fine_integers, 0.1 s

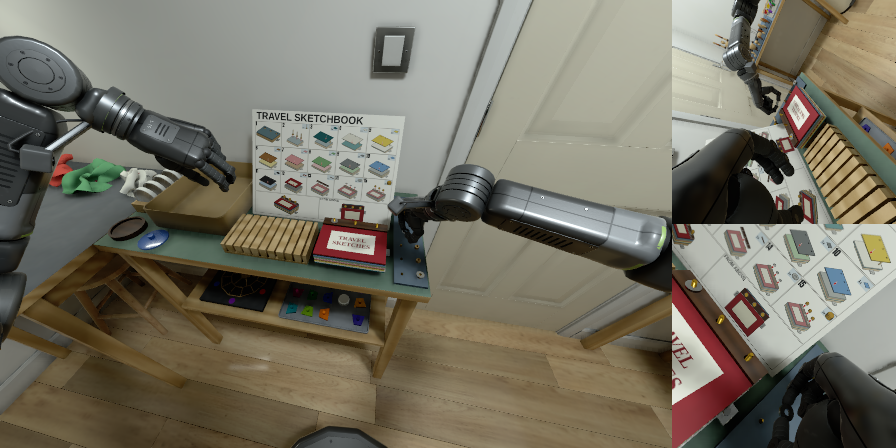R 578 -137 852, 0 0 -100, 97 22 0, 5, tips 18 32 106, 18 60 108, 6 44 68, -10 40 61, -21 40 55. L 532 272 1021, 42 -5 -90, 12 99 0, 30, tips 15 -24 124, 24 -69 125, 6 -69 125, -10 -40 66, -22 -39 59. Base. Head 4 33. Camera 173 6 1257, 73 6 -68, 7 -100 -1
57846,-13690,85158,-19568,-24561,-39,523,1759,3165,10639,1802,6018,10798,636,4357,6767,-1006,4044,6056,-2147,3983,5481,53154,27221,102117,1649,26965,-412,3047,1472,-2401,12447,2350,-6946,12543,584,-6950,12538,-980,-4046,6573,-2162,-3878,5940,0,0,0,678,5713

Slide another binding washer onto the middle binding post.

58727,-8579,87587,-19548,-24601,-39,233,1749,3258,10526,1904,5707,10589,633,4355,6703,-1013,4102,5974,-2107,4021,5445,53164,27259,102113,1649,26965,-423,3046,1473,-2411,12448,2343,-6877,12549,579,-6879,12538,-982,-4047,6535,-2144,-3879,5943,2,10,-1,677,5715
